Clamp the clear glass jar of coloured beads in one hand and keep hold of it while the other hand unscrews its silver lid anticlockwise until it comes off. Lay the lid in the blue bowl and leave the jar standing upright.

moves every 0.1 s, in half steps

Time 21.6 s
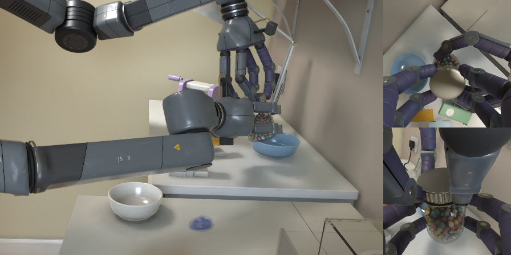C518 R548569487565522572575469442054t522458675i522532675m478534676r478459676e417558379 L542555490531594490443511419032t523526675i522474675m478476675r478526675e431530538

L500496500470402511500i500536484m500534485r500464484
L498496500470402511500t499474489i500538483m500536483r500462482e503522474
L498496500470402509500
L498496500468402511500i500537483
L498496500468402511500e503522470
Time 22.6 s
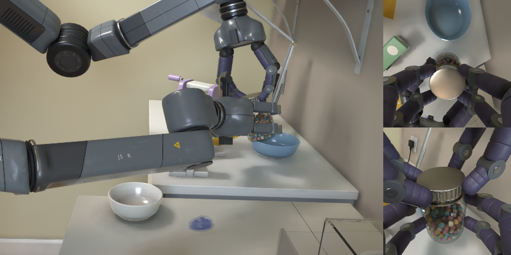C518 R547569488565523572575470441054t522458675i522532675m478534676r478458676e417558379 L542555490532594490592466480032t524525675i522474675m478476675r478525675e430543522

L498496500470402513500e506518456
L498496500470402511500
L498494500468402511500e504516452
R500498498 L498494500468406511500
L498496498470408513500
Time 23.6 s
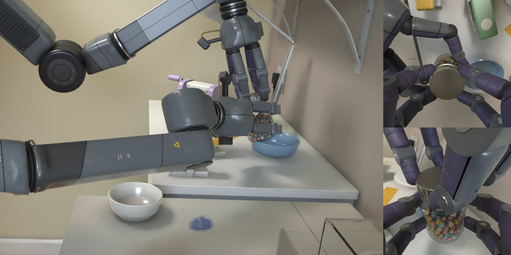C518 R547569487566523572575469441054t522458675i522532675m478534676r478458676e417558379 L542554490532594492488513598032t523525675i522474675m478476675r478525674e431550507

L498496500472422509500i501538482m501536482r501464484e503486534
L498494500478436507500i501538482m501536483r501464484e503484540
L496494500484454505500i501538482m501536483r501464484e503484536
L496492500490470504500i501538482m501536483r501464484e501488526
L496490500492480502500i501538482m501536483r501464484e501490516
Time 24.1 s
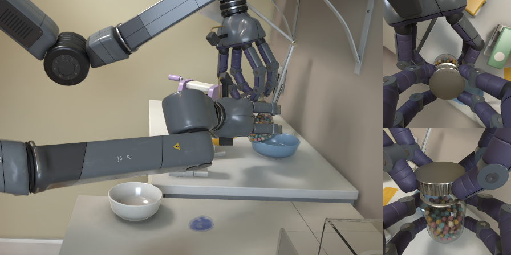C518 R548570487566523572575469441054t522458675i522532675m478534676r478459677e417558379 L541553490531595492439527574032t523525675i522474675m478476675r478525674e431546515

L498492500496490502500i502538482m502536483r502464484e502494510
Lt498478491i502533485m502531486r502469487
L498498500500500500500t498483494i502527490m502525490r502475491
Li502527490m502525490r502475491
Li502528489m502525490r502475491
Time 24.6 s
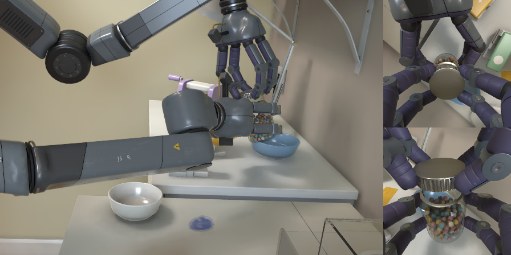C518 R548570487566523572575469441054t522458675i522532675m478534676r478459677e417558379 L541552490531595491435528571033t523526675i522474675m478475675r478526675e431545516

L500500500i502528489m502525490r502474490
Lt499482493i502528489m502525490r502474490
Li502528489m502525490r502474490
Li502528489m502525490r502474490
Li502528489m502525490r502474490
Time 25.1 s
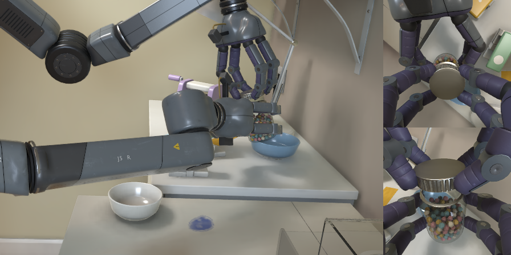C518 R548569487566523572575469441054t522458675i522532675m478534676r478459677e417558379 L541552491531595491435528571033t523526675i522474675m478475675r478526675e431545516

Li502528489m502525490r502474490
Li502528489m502525490r502474490
Li502528489m502525490r502474490
Li502528489m502525490r502474490
Li502528489m502525490r502474490
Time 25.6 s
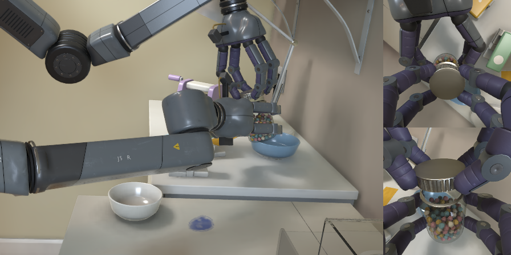C518 R548569487566523572575469441054t522458675i522532675m478534676r478459677e417558379 L541552491531595491435528571033t523526675i522474675m478475675r478526675e431545516

Li502528489m502525490r502474491
Li502528489m502525490r502474491
Li502528489m502525490r502474491
Li502528489m502525490r502474490
Li502528489m502525490r502474490
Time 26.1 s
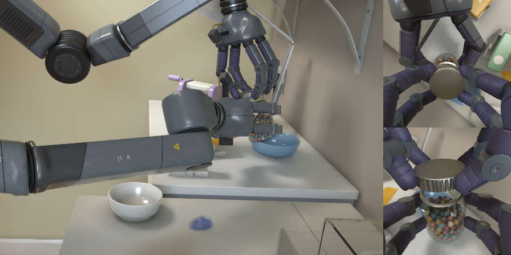C518 R548569487566523572575469441054t522458675i522532675m478534676r478459677e417558379 L541552491531595491435528571033t523526675i522474675m478475675r478526675e431545516

Li502528489m502525490r502474490
Li502528489m503525490r503474490
Lt498481493i503528489m503525490r503474490
Li503528489m503525490r503474490
Li503528489m503525490r503474490
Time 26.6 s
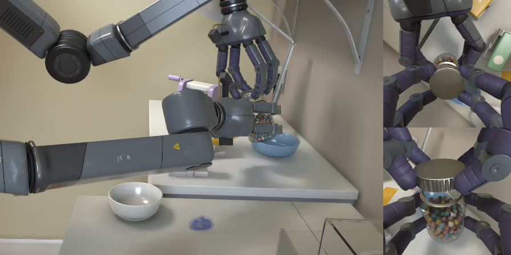C518 R548569487566523572575469441054t522458675i522532675m478534676r478459677e417558379 L541552491531595491435528571033t523526675i522474675m478475675r478526675e431545516

Li503528489m503525490r503474490
L496492500i503528489m503525490r503474490
L492482504i503528489m503525490r503474490e499492514
L489468514504502498500i503528489m503525490r503474490e501480536
L487456526510504496500i503528489m503525490r503474490e500466558
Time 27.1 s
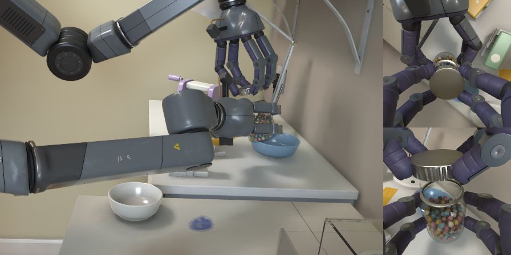C518 R548569487566522572575469441054t522458675i522532675m478534676r478459677e417558379 L540548492532594492436527571033t523526675i522474675m478475675r478526675e432543520

R500502498500502502500 L497472536518506495500i503528489m503525490r503474490e497458568
R502506492502502506500 L518506545522510493500t499480492i503530488m503527489r503472489e494458566
R509512480506504512500 L536540547522510493500t499481493i503528489m503525490r503474490e492460560
R517516469507506520500 L544556544520508493500t499480492i503530488m503527489r503472489e492462548
R519522461509506526500 L547566540518508495500t498477491i503533486m503531487r503468487e497478524
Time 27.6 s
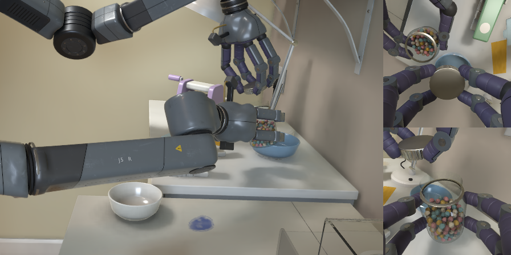C518 R550572483566526571575478438054t522458675i522532675m478534676r478459677e417558378 L546552504537592508443516580033t523526675i522474675m478475675r478526675e430532536

R522528457511508528500 L547568536516508495500t498474489i503537483m503534484r503465484
R521546463509508528500 L549570530516506493500t498473488i503539481m503536483r503463483
R525558475505506524500 L549570526516506493500i503539481m503536483r503463483e506492498
R519556485501504516500 L545570526516506493500i503538482m503536483r503464484e510488498
R508540492 L543564526514506495500i503538482m503536483r503464484e512486496
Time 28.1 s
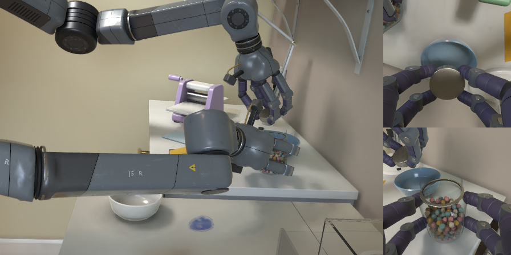C518 R556586475562537569574500433054t522458675i522532675m478534676r478459677e421555379 L559571514542588521448505585032t522525675i522474675m478475675r478526675e432530536

R500522498 L533550515512506494500i503538482m503536483r503464484e512488496
R500510500 L522530509508504494500i503538482m503536483r503464484
L510516502i503538482m503536483r503464484
R498504498 Lt499477490i503534485m503532486r503468487
Lt499482493i503527489m503525490r503475491
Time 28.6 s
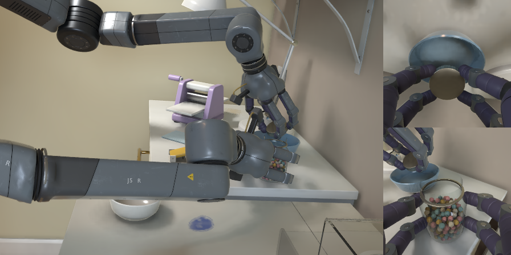C518 R556589475563537569574500433054t522458675i522532675m478534676r478459677e421555380 L565579516546586525451501587032t523525675i522474675m478475675r478526675e434528535

Li503527489m503525490r503475491
Li503528489m503525490r503475491
Li503528489m503525490r503474491
Li503528489m503525490r503474491
Li503528489m503525490r503474490
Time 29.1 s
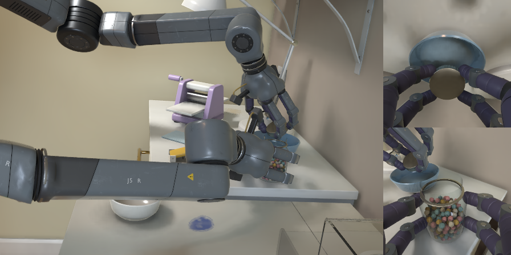C518 R556589475563537569574500433054t522458675i522532675m478534676r478459677e421555380 L565579516546586525451501587033t523526675i522474675m478475675r478526675e434528535

Li503528489m503525490r503474490
Li503528489m503525490r503474490
Li503528489m503525490r503474490
Li503528489m503525490r503474490
Lt498481493i503528489m503525490r503474490
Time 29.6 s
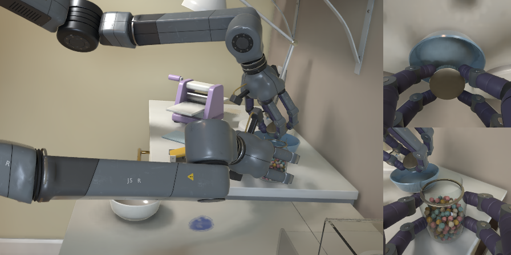C518 R556589475563537569574500433054t522458675i522532675m478534676r478459677e421555380 L565579516546586525451501587033t523526675i522474675m478475675r478526675e434528535

Li503528489m503525490r503474490
Li503528489m503525490r503474490
Li503528489m503525490r503474490
Li503528489m503525490r503474490
Li503528489m503525490r503474490
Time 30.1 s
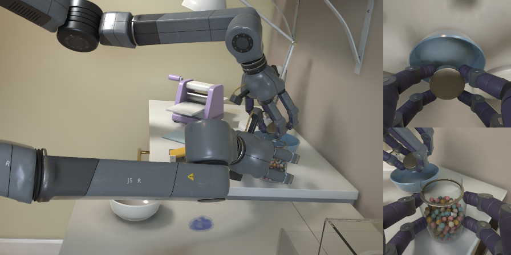C518 R556589475563537569574500433054t522458675i522532675m478534676r478459677e421555380 L565579516546586525451501587033t522526675i522474675m478475675r478526675e434528535

Li503528489m503525490r503474490
Li503528489m503525490r503474490
Li503528489m503525490r503474490
Li503528489m503525490r503474490
Li503528489m503525490r504474490
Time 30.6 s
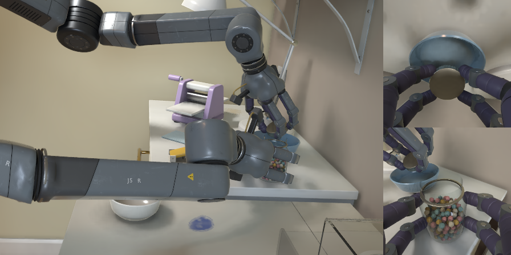C518 R556589475563537569574500433054t522458675i522532675m478534676r478459677e421555380 L565579516546586525451501587033t522526675i522474675m478475675r478526675e434528535

Li503528489m503525490r504474490
Li503528489m504525490r504474490
Li503528489m504525490r504474490
Li503528489m504525490r504474490
Li503528489m504525490r504474490
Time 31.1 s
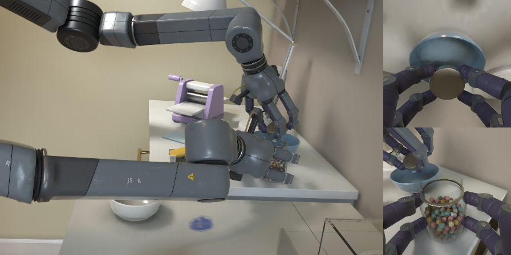C518 R556589475563537569574500433054t522458675i522532675m478534676r478459677e421555380 L565579516546586525451501587033t522526675i522474675m478475675r478526675e434528535

Li503528489m504525490r504474490
Li504528489m504525490r504474490
Li504528489m504525490r504474490
Li504528489m504525490r504474490
Li504528489m504525490r504474490
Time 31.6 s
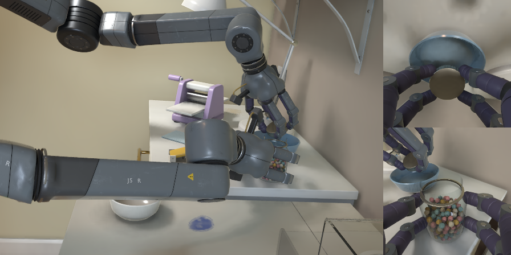C518 R556589475563537569574500433054t522458675i522532675m478534676r478459677e421555380 L565579516546586525451501587033t522526675i522474675m478475675r478526675e434528535

Li504528489m504525490r504474490
Li504528489m504525490r504474490
Li504528489m504525490r504474490
Li504528489m504525490r504474490
Li504528489m504525490r504474490
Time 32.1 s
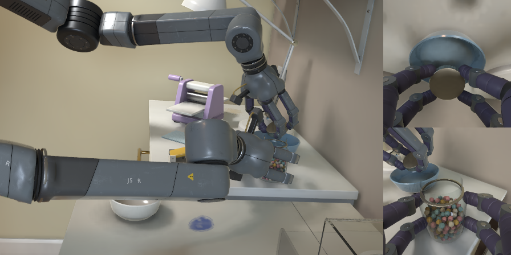C518 R556589475563537569574500433054t522458675i522532675m478534676r478459677e421555380 L565579516546586525451501587033t522526675i522474675m478475675r478526675e434528535

Li504528489m504525490r504474490
Li504528489m504525490r504474490
Li504528489m504525490r504474490
Li504528489m504525490r504474490
Li504528489m504525490r504474490
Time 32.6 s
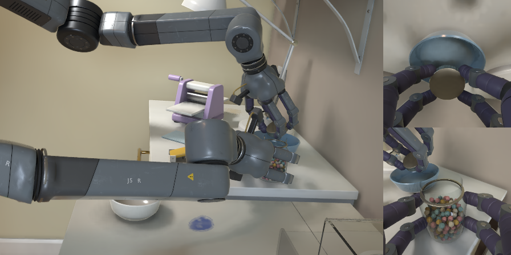C518 R556589475563537569574500433054t522458675i522532675m478534676r478459677e421555380 L565579516546586525451501587033t522526675i522474675m478475675r478526675e434528535

Li504528489m504525490r504474490
Li504528489m504525490r504474490
Li504528489m504525490r504474490
Li504528489m504525490r504474490
Li504528489m504525490r504474490
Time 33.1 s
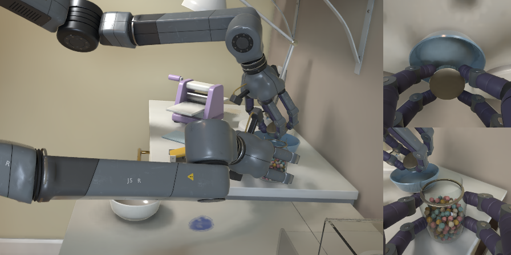C518 R556589475563537569574500433054t522458675i522532675m478534676r478459677e421555380 L565579516546586525451501587033t522526675i522474675m478475675r478526675e434528535

Li504528489m504525490r504474490
Li504528489m504525490r504474490
Li504528489m504525490r504474490
Li504528489m504525490r504474490
L502504500i504528489m504525490r504474490
